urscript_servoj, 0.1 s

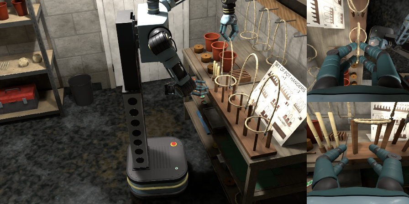R joints 28 6 -120 78 -54 -99 -149, 338 18 816, 99 9 -9, 9 -100 0, 50, tips 19 -33 131, 19 33 131, -19 33 131, -19 -33 131. L joints 115 20 -100 90 115 -80 77, 461 -6 1155, 3 -17 -98, -99 -17 0, 3, tips 19 10 130, 19 -9 131, -19 -9 131, -19 9 131. Torso joints 770. Base. Camera 37 -1632 1931, -1 81 -59, 100 -3 -7
servoj([0.4949, 0.1123, -2.0925, 1.3564, -0.9425, -1.7364, -2.5934]) # right
rq_move(142) # right
set_thumb([0.019, -0.033, 0.131]) # right
set_index([0.019, 0.033, 0.131]) # right
set_middle([-0.019, 0.033, 0.131]) # right
set_ring([-0.019, -0.033, 0.131]) # right
servoj([2.0027, 0.3476, -1.7406, 1.5718, 2.0140, -1.3881, 1.3525]) # left
rq_move(249) # left
set_thumb([0.019, 0.010, 0.130]) # left
set_index([0.019, -0.009, 0.131]) # left
set_middle([-0.019, -0.009, 0.131]) # left
set_ring([-0.019, 0.009, 0.131]) # left
set_torso([0.770])
set_base([0.000, 0.000, 0.0000])

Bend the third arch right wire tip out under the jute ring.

rq_move(141) # right
set_middle([-0.019, 0.034, 0.131]) # right
servoj([1.9989, 0.3491, -1.7437, 1.5774, 2.0094, -1.3812, 1.3588]) # left
rq_move(255) # left
set_thumb([0.019, 0.008, 0.129]) # left
set_index([0.019, -0.004, 0.129]) # left
set_middle([-0.019, -0.004, 0.129]) # left
set_ring([-0.019, 0.004, 0.129]) # left
set_base([0.000, 0.000, 0.0001])
